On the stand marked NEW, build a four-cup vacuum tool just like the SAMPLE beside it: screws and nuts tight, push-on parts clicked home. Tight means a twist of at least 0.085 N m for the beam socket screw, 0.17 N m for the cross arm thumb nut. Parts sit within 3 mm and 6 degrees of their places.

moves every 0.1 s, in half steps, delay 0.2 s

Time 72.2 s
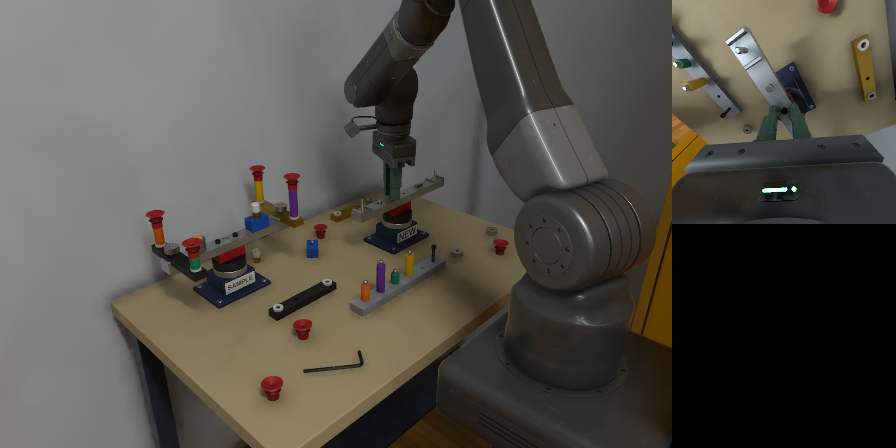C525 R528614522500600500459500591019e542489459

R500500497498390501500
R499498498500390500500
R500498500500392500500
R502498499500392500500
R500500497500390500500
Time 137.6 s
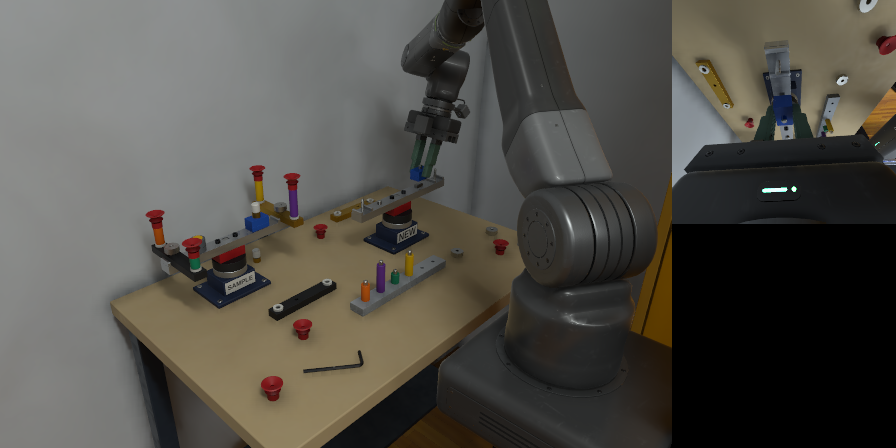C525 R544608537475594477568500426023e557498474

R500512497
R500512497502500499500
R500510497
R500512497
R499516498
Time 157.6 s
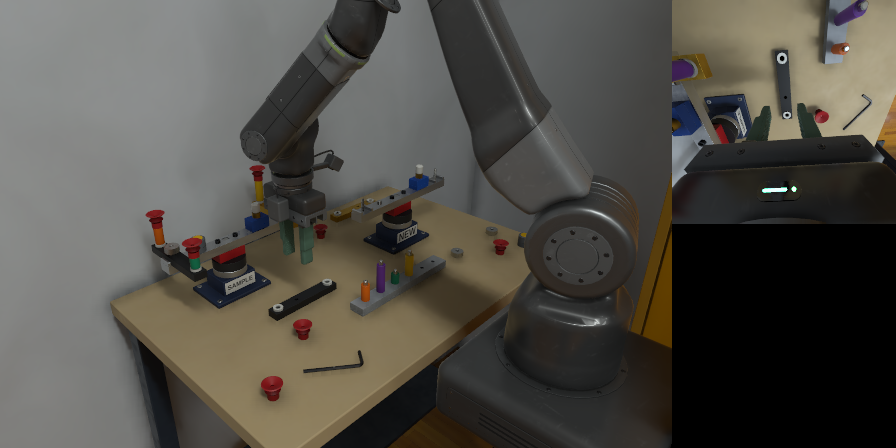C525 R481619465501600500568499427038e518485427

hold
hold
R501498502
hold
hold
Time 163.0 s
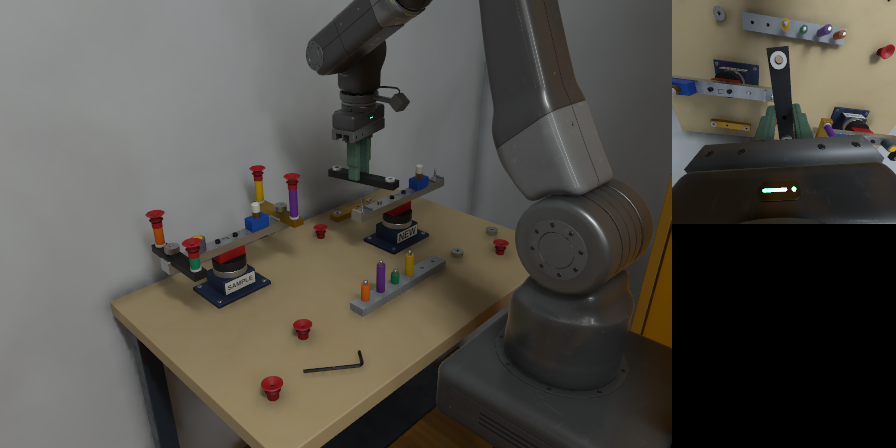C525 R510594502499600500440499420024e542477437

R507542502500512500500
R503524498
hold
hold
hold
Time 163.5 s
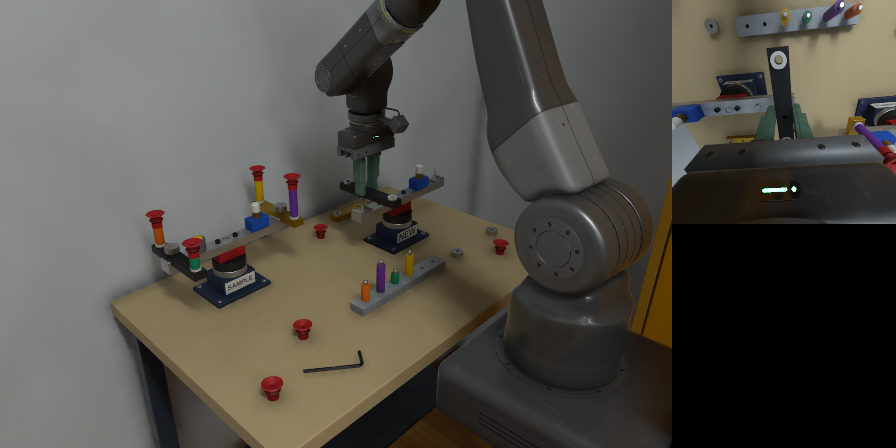C525 R513604505500600500427500432024e539481444

hold
hold
R499498498
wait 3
R500500497
R500504497499500498500
R500508497
R500510500
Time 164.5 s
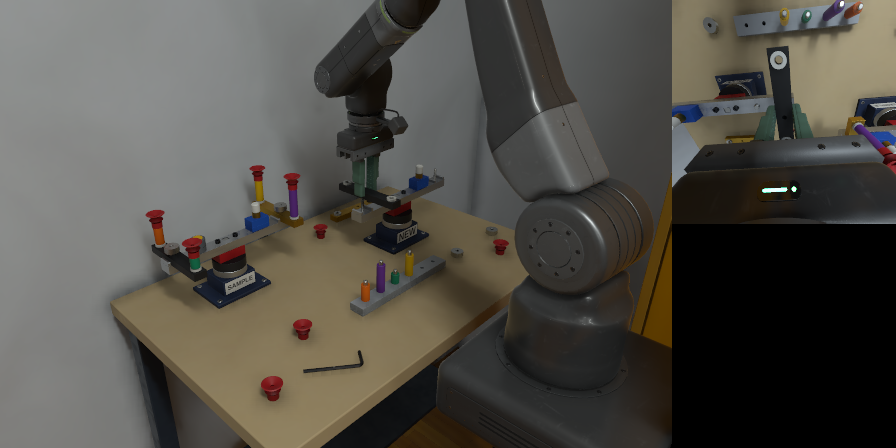C525 R513604505500600500427500432024e539481444

R502510499
R502510499
R500510497
R500508497
R500508497
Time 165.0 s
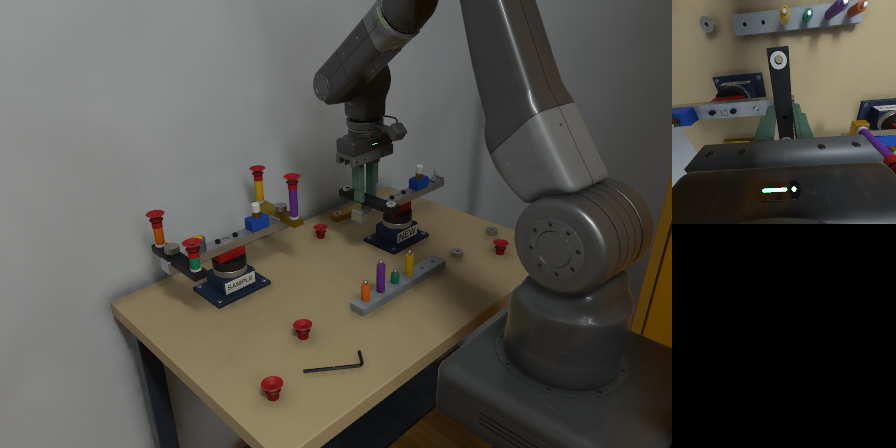C525 R513608505501600499427500432024e537483445

R502510499
R502510499
R502508499
R500508497
R500510497
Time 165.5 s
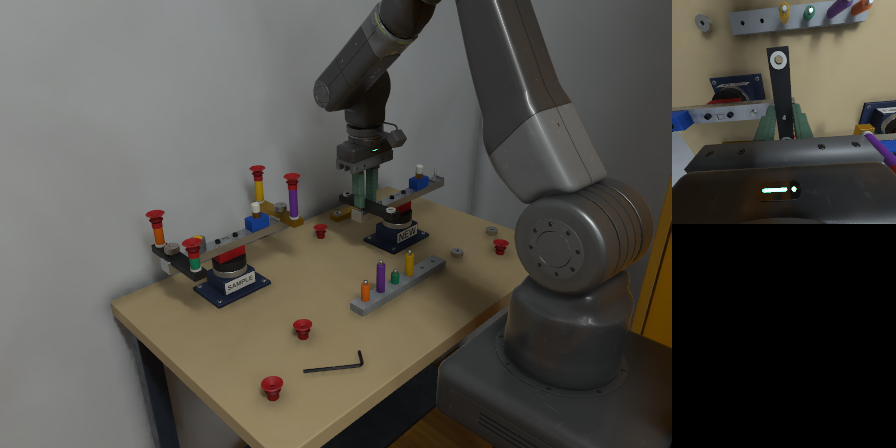C525 R513611505501600499427500432024e536484447

R500510497
hold
R500500497
hold
hold
R502500499500500500512
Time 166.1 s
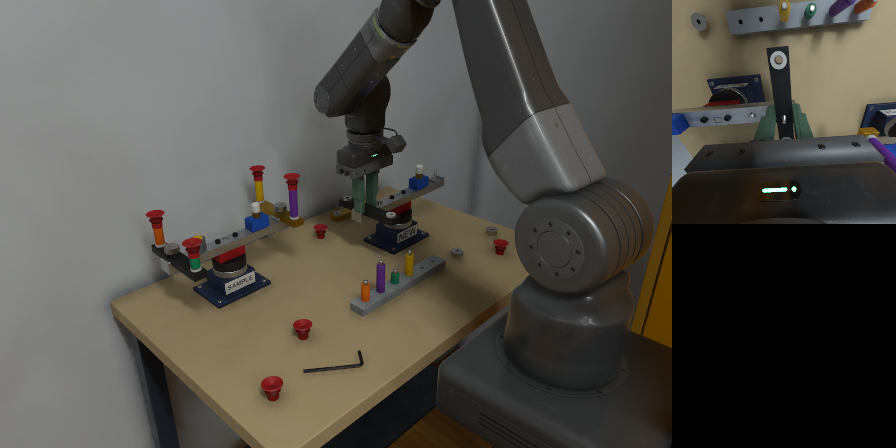C525 R513613505501600500427500432024e535485448

hold
hold
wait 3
R503488498
R506466498
R526462498500500500504
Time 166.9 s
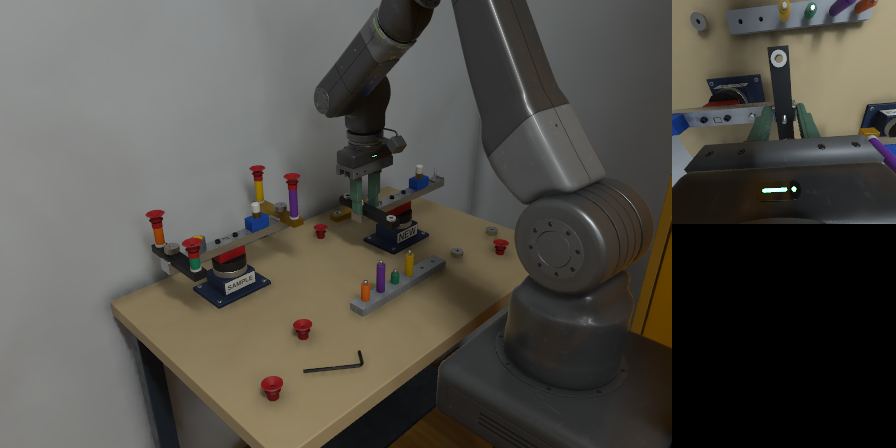C525 R513613505501600500427500432036e535485448

R565490497
R595518497
R605528497
R604530495
R605532494
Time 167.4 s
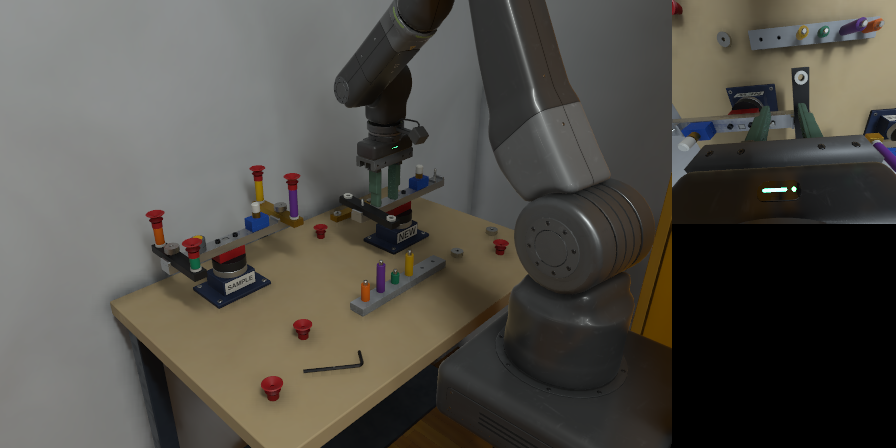C525 R525610505501600499427500432040e542482447

R604532495501500502500
R602532497
R585536497
R549540496
R518534497
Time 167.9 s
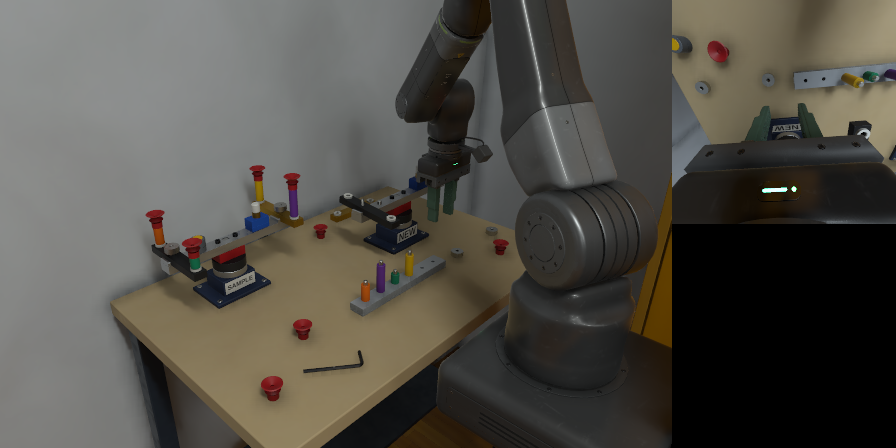C525 R553619504499600500427499432040e554483454

R503518498
hold
hold
hold
hold
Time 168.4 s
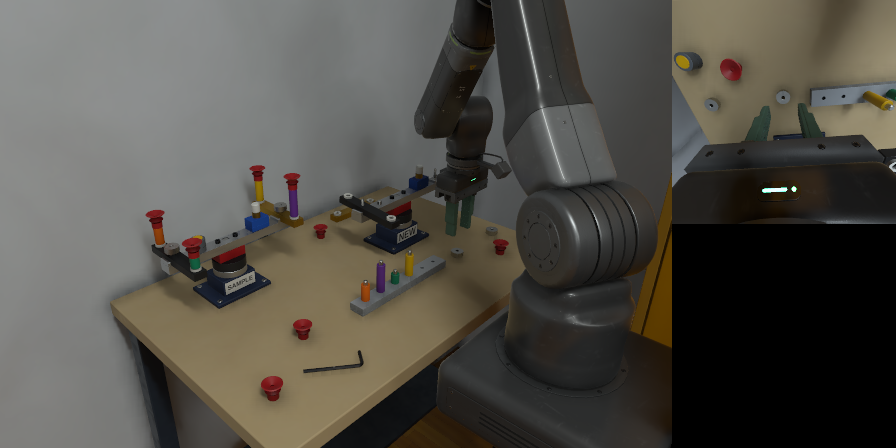C525 R560626504500600500427499432040e555486460

R502514499
R503532498502500499500
R503548498
R500552497
R499544498
R499530498500500500461
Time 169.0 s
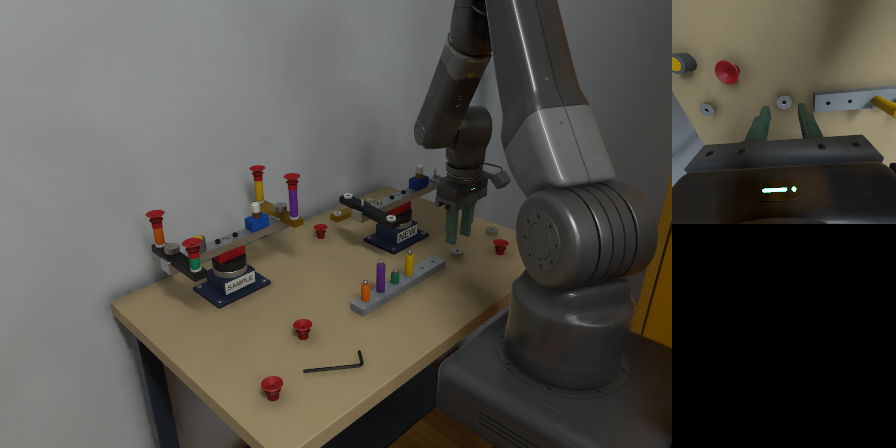C525 R561632504500600500427500432040e554490465

R500514497
R500504497
hold
hold
hold
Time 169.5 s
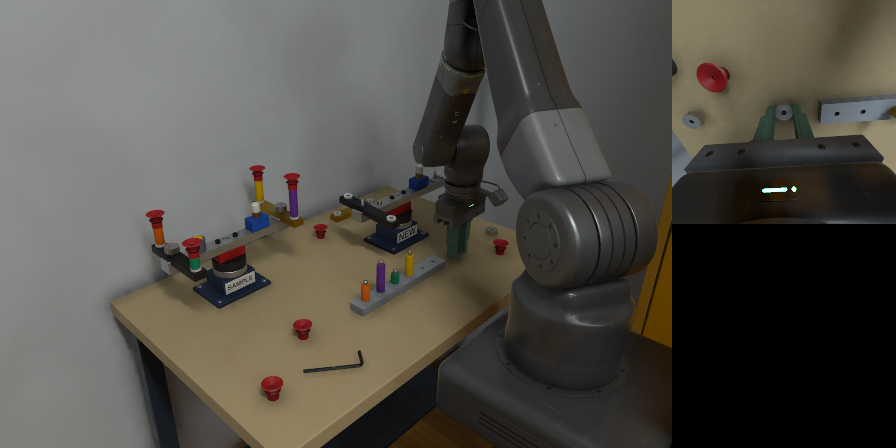C525 R560639504500600500427500432024e553495470

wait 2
R500476497
R496454498500498500500
R474442499500486500500
R447440502500474500500
R430442502500466500500
R424446502500466500500
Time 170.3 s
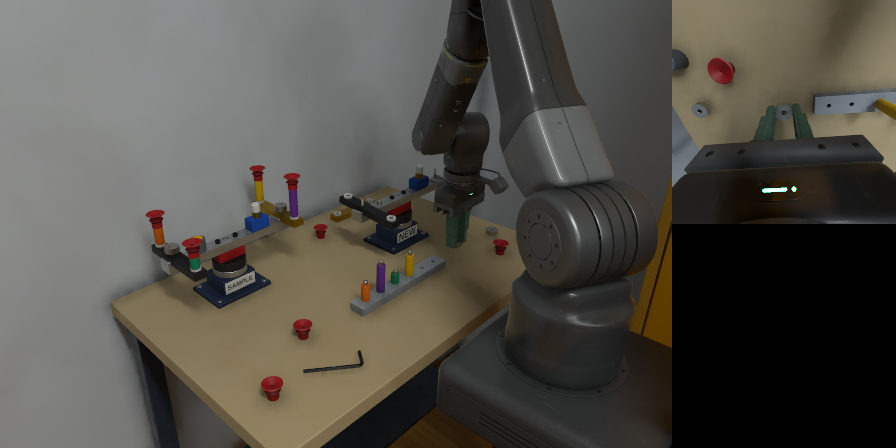C525 R558632504500600500430500429024e553490464

R424448502500466500500
R426450500500466500500
R427450502501466502500
R425448503500466503500
R425448503498466501500
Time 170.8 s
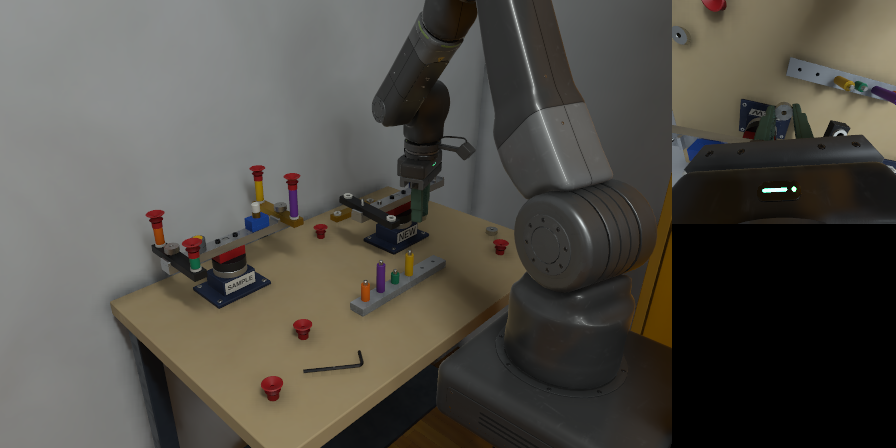C525 R538617505501600500455500410024e546483452

R425450503500466500500
R426450500500466500500
R431458501500468500500
R454488502501480502500
R480518500501492502500
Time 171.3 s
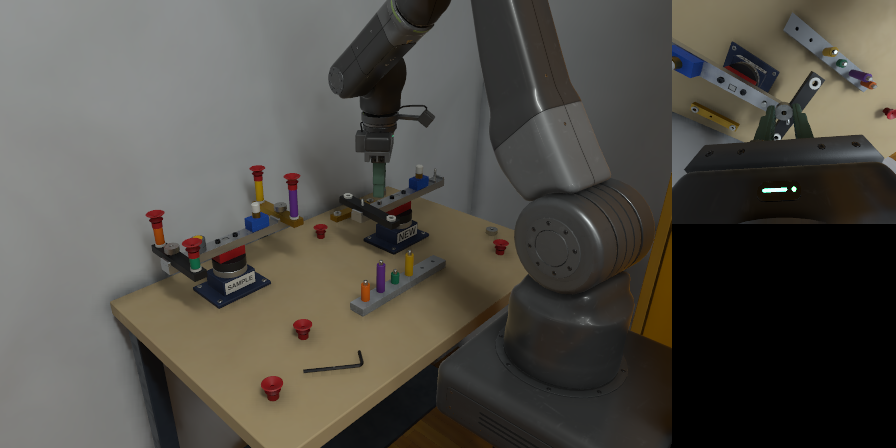C525 R518604506501600500486500401024e541480444

R496518498
R502506499500498500500
hold
R502498499
hold
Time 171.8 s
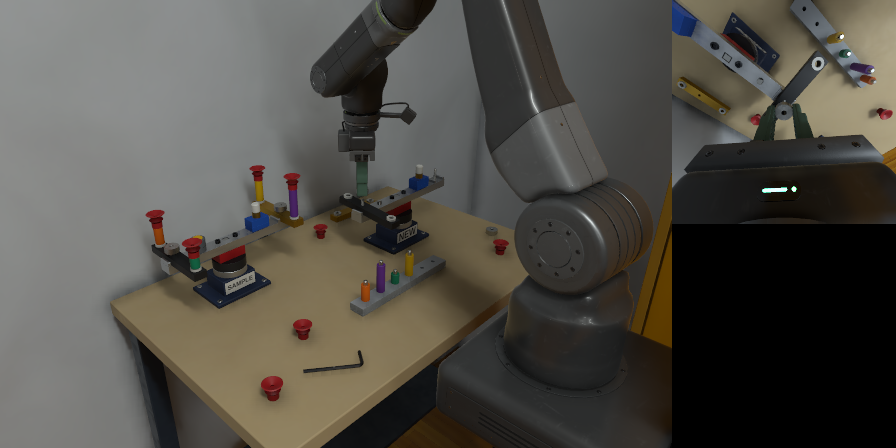C525 R511604507500600500496500400024e538482444

R500504497
R500508497498502501500
R499510498
R500510500
R502510499
R502510499
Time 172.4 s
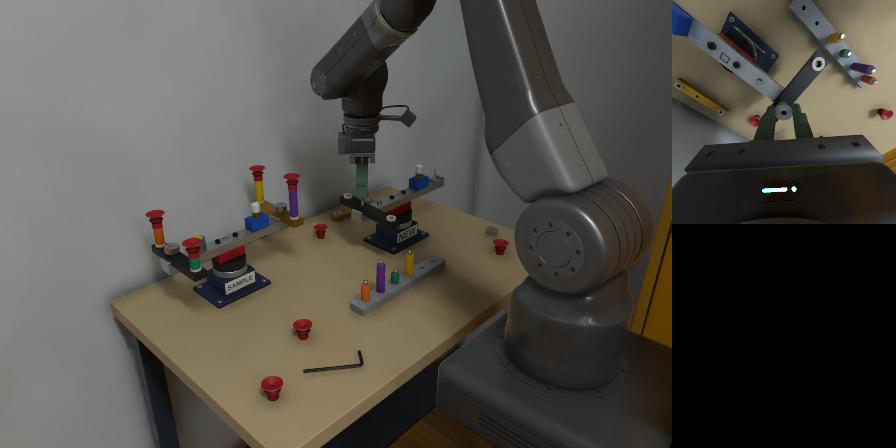C525 R511606507500600500496500400024e537483445

R500510497
R500508497
R500504497
hold
hold
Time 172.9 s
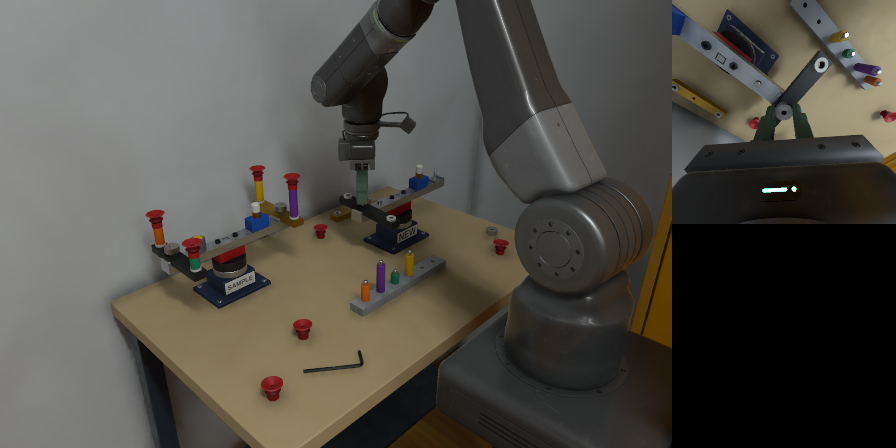C525 R511609507500600500496500400024e536484447

R502502499500542500500
R502502499500584500500
R502502499500598500500
R502502499500600500500
R502502499500602500500
R500502497500602500500
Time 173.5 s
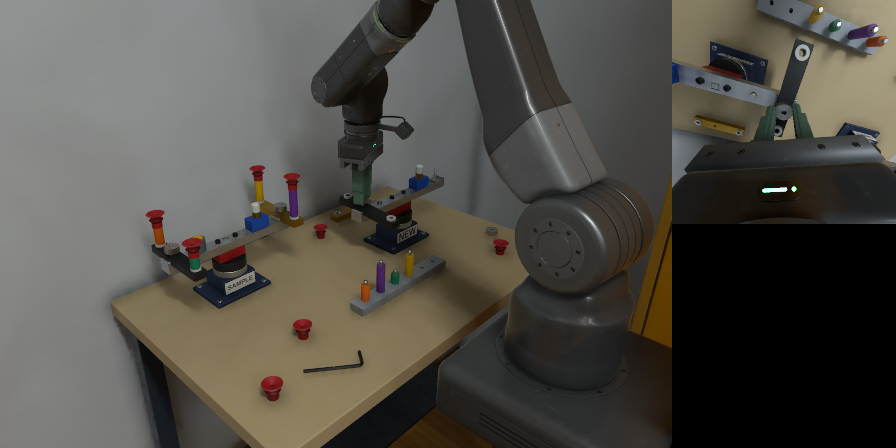C525 R511609507500600500450500413024e536484447

R500502497500602500500
R500502497500602500500
R500502497500602500500
R500502497500602500500
R500502497500600500500
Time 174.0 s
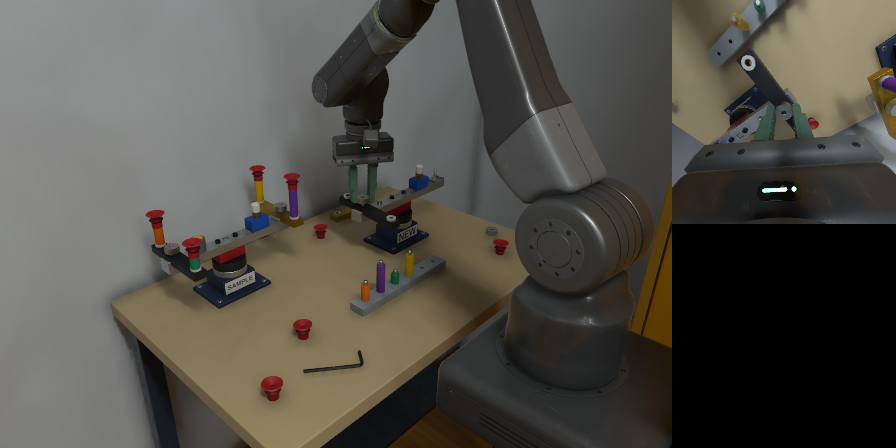C525 R512609507500600500401500490024e536484447

R500502497500600500500
R500502497500602500500
R500502497500602500500
R500502497500602500500
R500502497498602501500
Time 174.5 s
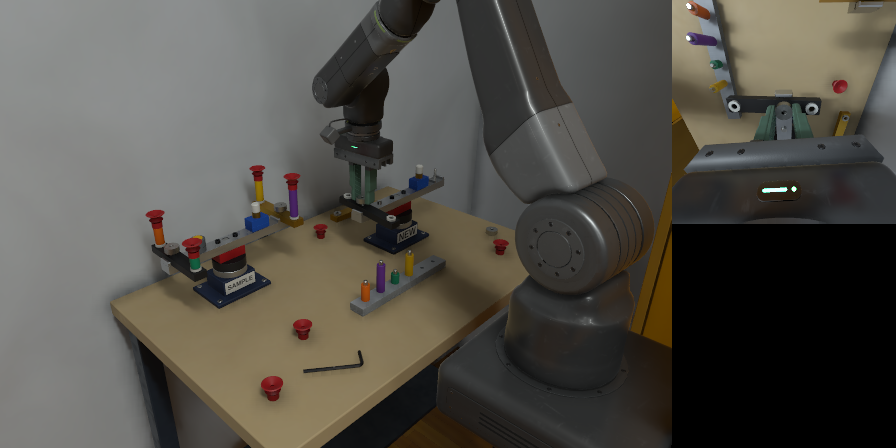C525 R512609507500600500433500574024e536484447

R500502497498602501500
R500502497500602500500
R500502497500600500500
R500502497500594500510
R500502497500560500500
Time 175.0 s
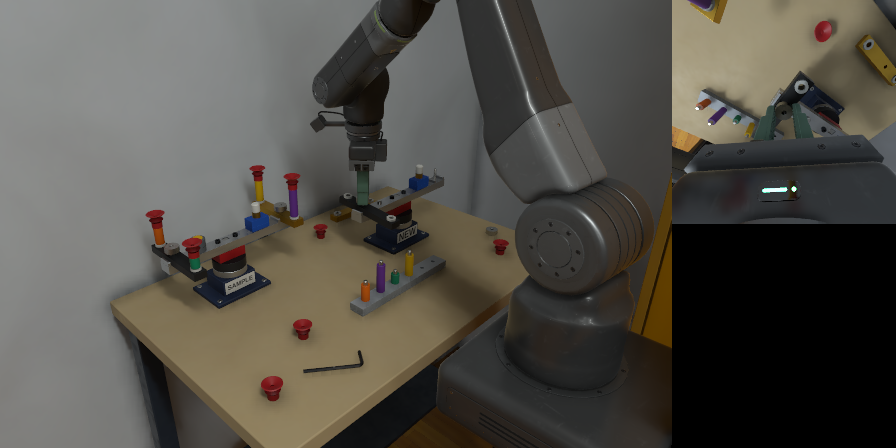C525 R512609507500600500521500598024e536484447

R499502498500522500500
hold
hold
hold
R503498498500494500500
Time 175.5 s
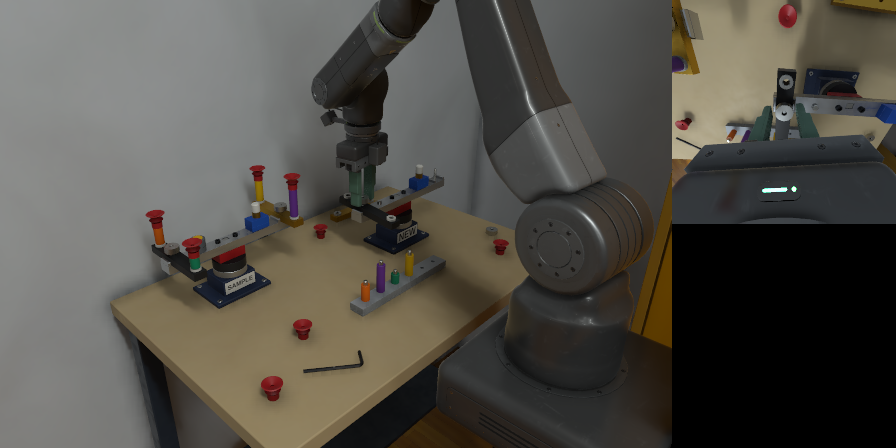C525 R512610507500600500562500579034e536484447

R503498498500456500500
R500498497500414500500
R499498498500394500500
R500498500500390500500
R502498499500390500500
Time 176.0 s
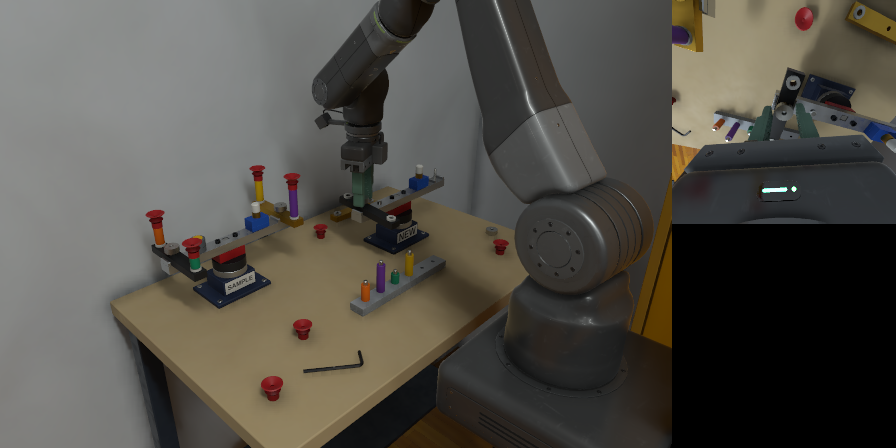C525 R512609506500600500533500594034e536484447

R502498499500390500500
R500498497500390500500
R500498497500390500500
R500500497500390500500
R502500499500392500500
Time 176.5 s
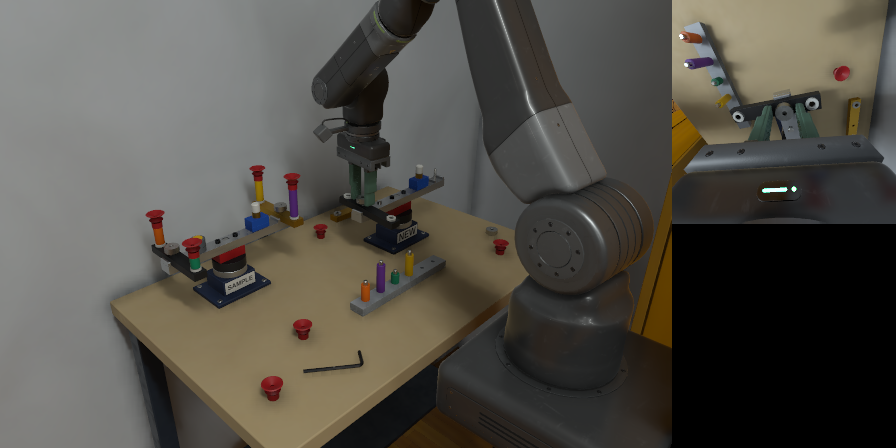C525 R512609507500600500436500577034e536484447

R502498499500392500500
R502498499500390500500
R502498499500390500500
R499498498500390500500
R499498498500390500500
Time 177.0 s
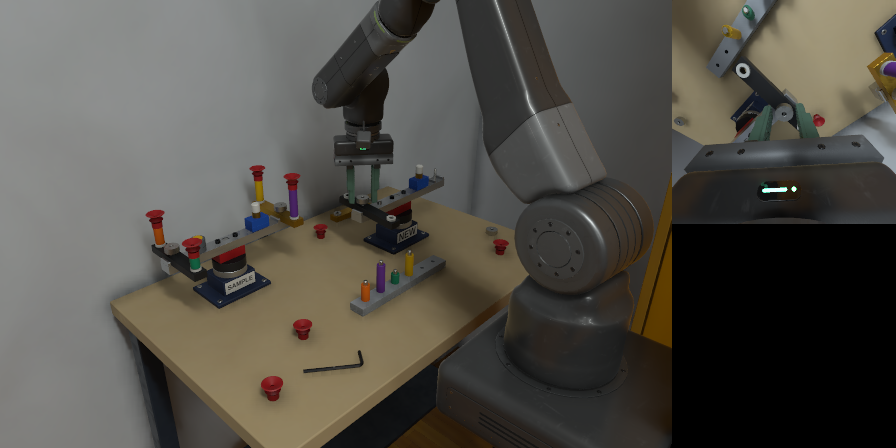C525 R512609506500600500401500485034e536484447

R502500499500392500500
R502500499500392500500
R502498499500390500500
R500498497502390499500
R500498497503390500500
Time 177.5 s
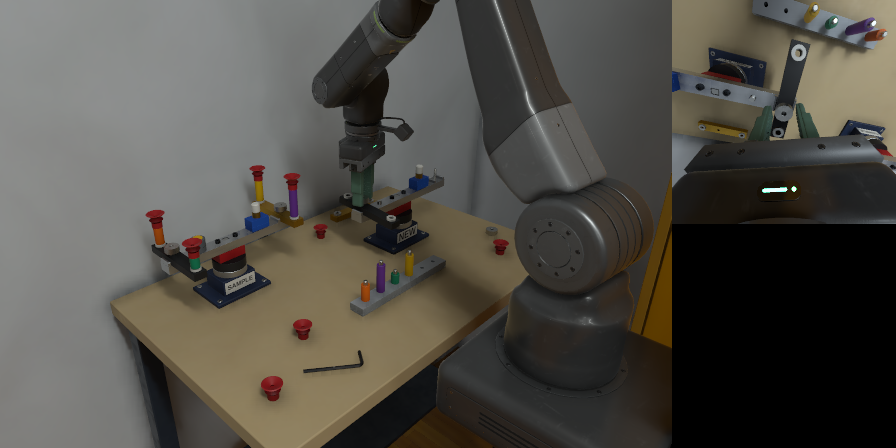C525 R512609507500600500462499408034e536484447

R500498497500390500500
R502498499500392500500
R500500500500392500500
R502498499500390500500
R502498499500390500500
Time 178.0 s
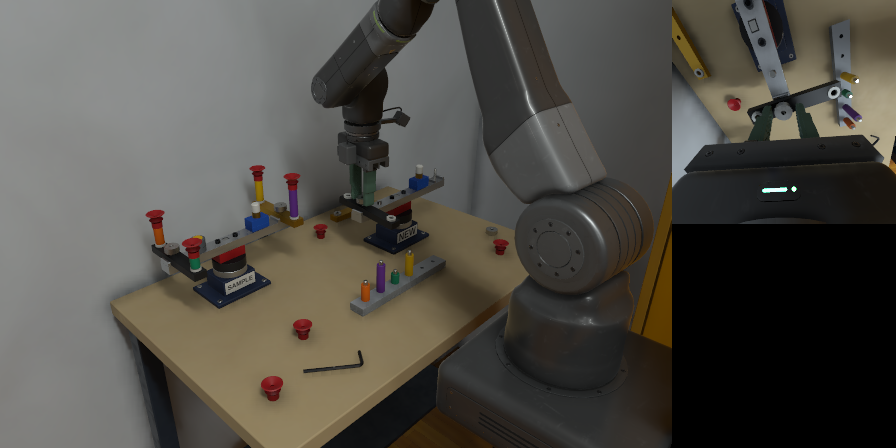C525 R512609506500600500559500420034e536484447

R502498499500390500500
R500498497500390500500
R500498497501398502500
R500500497501436502500
R502500499500478500500
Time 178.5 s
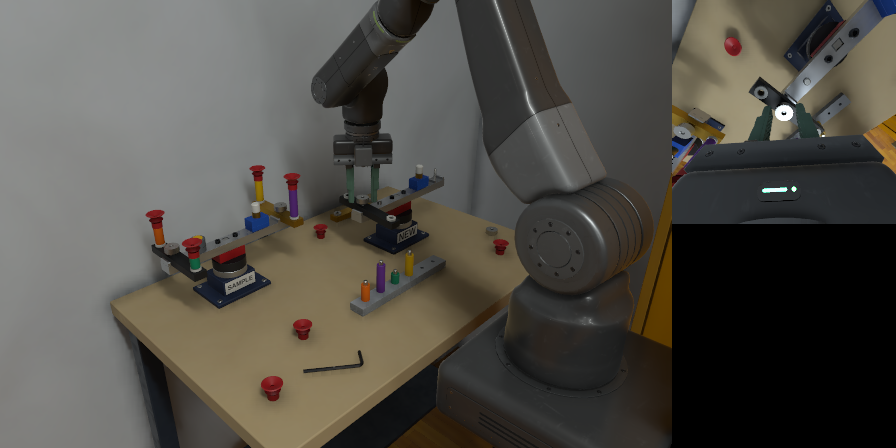C525 R512609507500600500600500510034e536484447

hold
R500498500500500500466
hold
hold
hold
